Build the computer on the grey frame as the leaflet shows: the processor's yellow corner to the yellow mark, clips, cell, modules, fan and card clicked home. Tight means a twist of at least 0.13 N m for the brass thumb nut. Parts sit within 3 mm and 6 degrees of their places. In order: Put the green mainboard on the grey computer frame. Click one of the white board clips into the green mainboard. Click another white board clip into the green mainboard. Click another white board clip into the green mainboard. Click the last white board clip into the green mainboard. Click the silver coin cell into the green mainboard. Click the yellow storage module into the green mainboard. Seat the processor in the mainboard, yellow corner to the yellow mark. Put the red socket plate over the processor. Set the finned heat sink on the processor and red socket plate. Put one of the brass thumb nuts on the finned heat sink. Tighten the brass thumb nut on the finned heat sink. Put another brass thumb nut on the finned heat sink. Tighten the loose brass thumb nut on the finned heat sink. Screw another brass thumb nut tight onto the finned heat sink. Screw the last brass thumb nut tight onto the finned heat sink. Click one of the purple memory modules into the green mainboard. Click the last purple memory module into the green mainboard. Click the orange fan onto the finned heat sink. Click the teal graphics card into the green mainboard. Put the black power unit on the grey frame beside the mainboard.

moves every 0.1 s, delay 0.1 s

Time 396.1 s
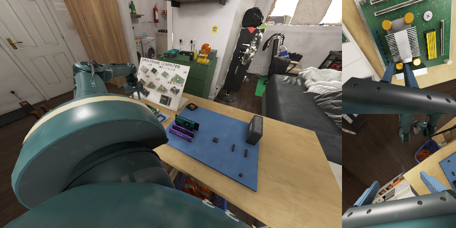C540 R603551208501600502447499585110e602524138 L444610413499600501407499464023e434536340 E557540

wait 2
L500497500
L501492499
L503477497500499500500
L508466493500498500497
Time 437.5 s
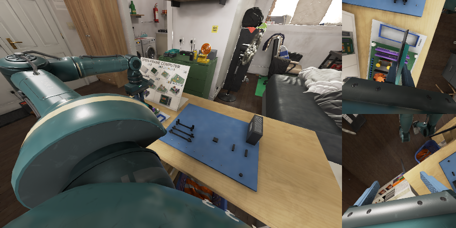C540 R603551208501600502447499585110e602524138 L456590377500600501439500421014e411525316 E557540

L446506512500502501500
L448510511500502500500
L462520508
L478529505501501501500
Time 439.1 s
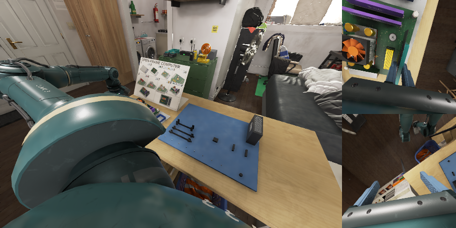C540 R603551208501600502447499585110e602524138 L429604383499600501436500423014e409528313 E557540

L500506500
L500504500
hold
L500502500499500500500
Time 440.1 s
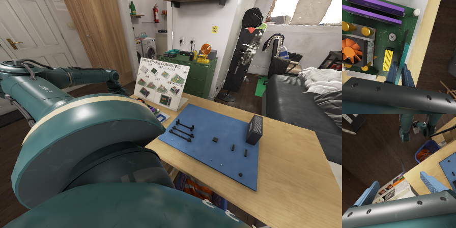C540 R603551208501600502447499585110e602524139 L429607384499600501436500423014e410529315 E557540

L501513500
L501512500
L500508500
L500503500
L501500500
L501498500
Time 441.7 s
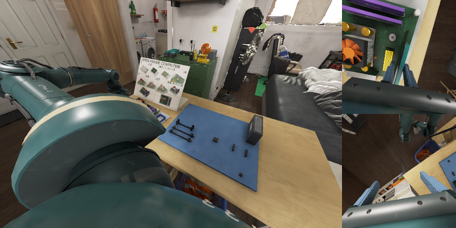C540 R603551208501600502447499585110e602524138 L429607383499600500436499423023e410528314 E557540

hold
hold
L500494500
L501486499
L506473498501501500500
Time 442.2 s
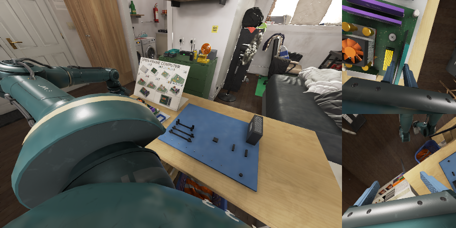C540 R603551208501600501447499585110e602524138 L429605383499600500436499423023e410528314 E557540

L514465497500504500531e497496493
L531474494500507501500
L547490491501510502500
L554499490501513502500
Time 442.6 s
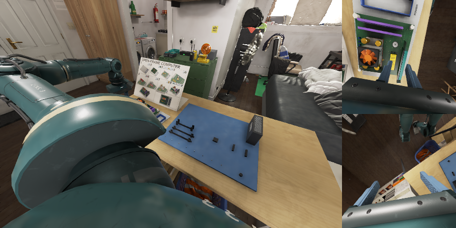C540 R603551208501600502447499585110e602524138 L439594381498600501430499428040e409526313 E557540

L555500490501513501500
L556501489501513501500
L556501489501512501500
L556500490501512500500
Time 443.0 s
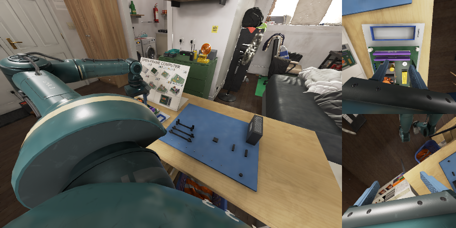C540 R603551208501600501447499585110e602524138 L466594376496600504417499445054e415527322 E557540

L555500490502513500500
L555500489502513501500
L555500489501513501500
L555500490501513500500
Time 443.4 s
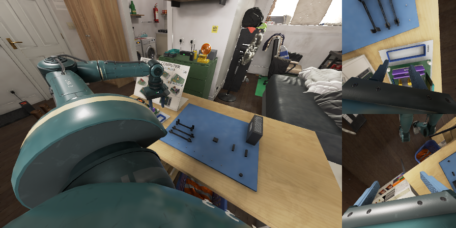C540 R603551208501600501447499585110e602524138 L490594371496600507408499462054e425532334 E557540

L555500490502512500500
L556500490502512500500
L556500490502513500500
L555500490502513500500
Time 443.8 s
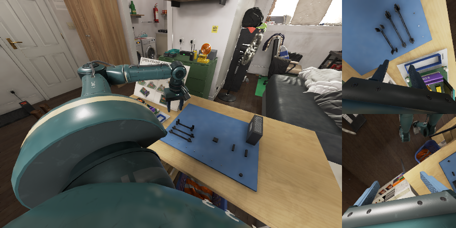C540 R603551208501600501447499585110e602524138 L514594367497599510402499480054e442540345 E557540

L556500490502513500500e550513519
L555500490502512500500
L556499490502512500500
L556500490502513500500
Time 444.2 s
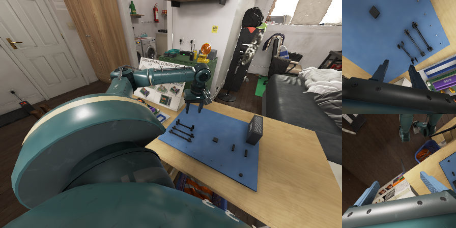C540 R603551208501600501447499585110e602524138 L539594362499599513400499498054e464546352 E557540

L557500490502513500500
L555500489502513499500
L556500489502513499500
L556500490502512499500
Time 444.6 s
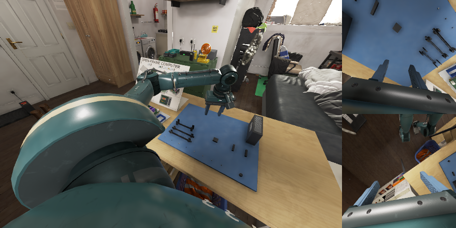C540 R603551208501600501447499585110e602524138 L563594357502599516402499517054e487549352 E557540

L557500490502512499500e550496489
L556500489502513499500e549496485
L556499489502513498500e549495482
L556500490502512498500e548497477
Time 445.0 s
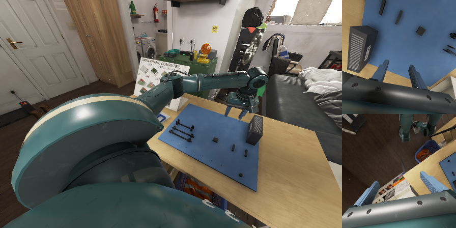C540 R603551208501600501447499585110e602524138 L584594353505598517406499533054e504548347 E557540

L556499490502512498500e548494473
L550500491502511498500
L543500493502510498500
L530500495501507499500
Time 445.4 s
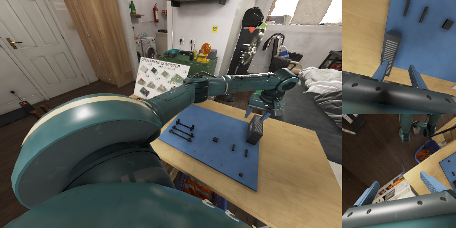C540 R603550208501600501447499585110e602524138 L607594348510598518413499549054e525545336 E557540

L518499498500504499500
L508500500500502499500
hold
hold
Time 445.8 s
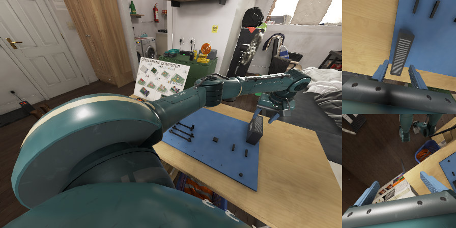C540 R603550208501600502447499585110e602524138 L614593347511598518416500554054e533544328 E557540

hold
L500500500
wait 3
L500502500
L500511500
L500521500
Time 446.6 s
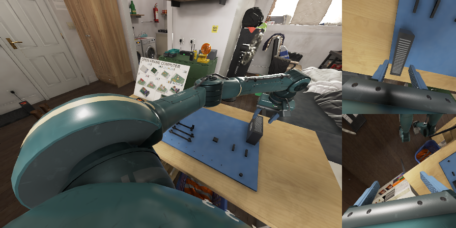C540 R603550208501600502447499585110e602524138 L614594347511598518416500554054e533544328 E557540

L500526500
L500526500
L500522500
L500516500
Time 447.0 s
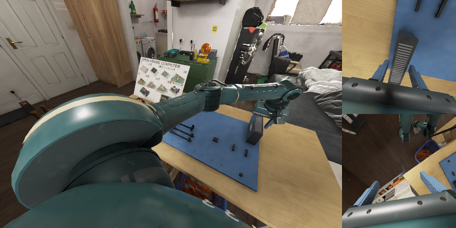C540 R603550208501600502447499585110e602524138 L614605347511598518416500554054e533550327 E557540

L500507500
L500502500
hold
L500500500500500500460
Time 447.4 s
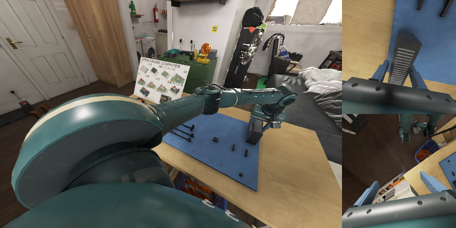C540 R603550208501600502447499585110e602524138 L614608347511598518416500554054e533551327 E557540

L500500500500500500460
L500500500500500500460
L500500500500500500460
hold
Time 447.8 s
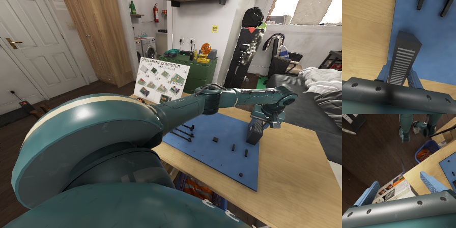C540 R603550208501600502447499585110e602524138 L614608347512598518416500554040e533551327 E557540

hold
L500495500
L498488500
L489479502
L476474504500501500500
L460477506e459493535
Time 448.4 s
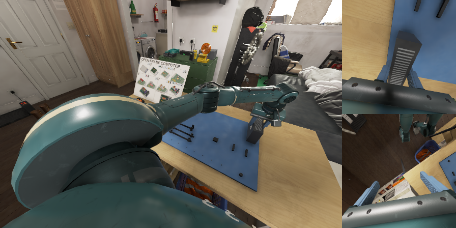C540 R603550208501600501447499585110e602524138 L612604347511598518416500554040e530550330 E557540

L449485508500501500500
L444491509500502500500
L444493508500502500500
L443492508
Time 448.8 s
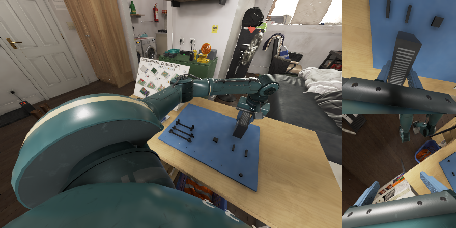C540 R603551208501600501447499585110e602524138 L589598351512598518417500556040e504550347 E557540

L443493508500501500500
L443493509500502500500
L443493509e443490508
L443492508500501501500
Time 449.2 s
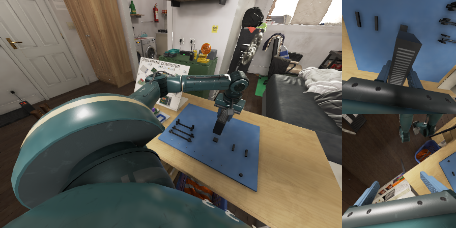C540 R603551208501600502447499585110e602524138 L565596355513598518419500558040e480548352 E557540

L444493508
L444494508500502500500
L442496509
L443497509500501500500
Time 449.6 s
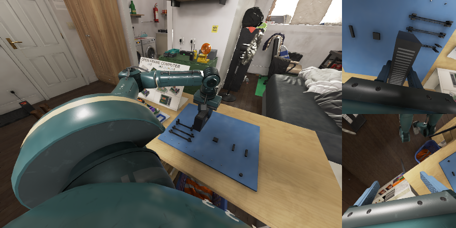C540 R603550208501600502447499585110e602524138 L543594358512598518420499559040e461545351 E557540

L444498508500501500500
L444498508500502500500
L444498508
L444498508500501500500
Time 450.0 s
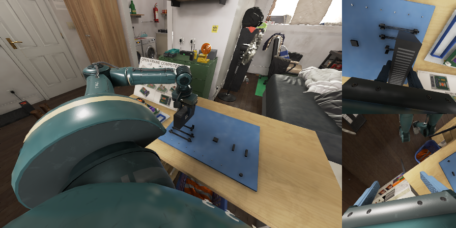C540 R603550208501600502447499585110e602524138 L516594363513598517421500562040e432536339 E557540

L444499508
L444500508500501500500
L446503508e470487464
L452508507500501501500
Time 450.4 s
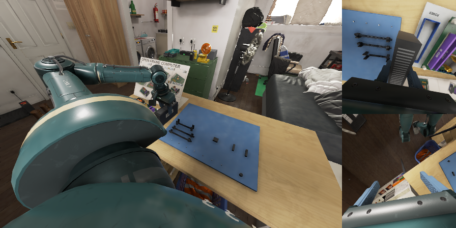C540 R603550208501600501447499585110e602524138 L495595366514598517422500563040e419529327 E557540

L464512506
L478514503
L492511501
L499505500
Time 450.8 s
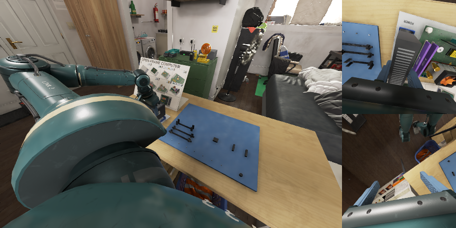C540 R603551208501600501447499585110e602524138 L479601369513598517423499564040e412527318 E557540

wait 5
L500498499
hold
hold
hold
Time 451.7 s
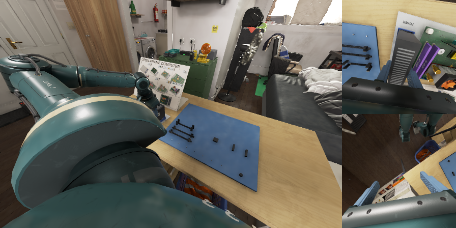C540 R603551208501600501447499585110e602524138 L479603369513598517423499564040e413527318 E557540

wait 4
L500500499
L500504499500501499500
L500507499
L500508499
L501508499500500500500
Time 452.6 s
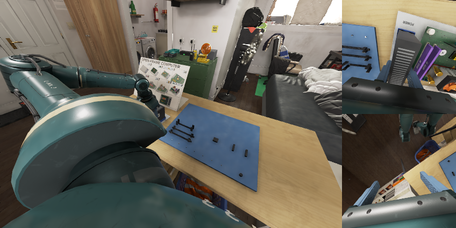C540 R603551208501600501447499585110e602524138 L478605369514598517424500564040e413527318 E557540

L500506500
L500502500
hold
hold
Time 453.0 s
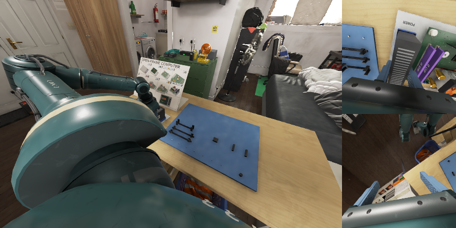C540 R603551208501600502447499585110e602524138 L479607369513598517424499564040e413527320 E557540

L500499499
L500500499500500500510
L500499500
hold
L500500500
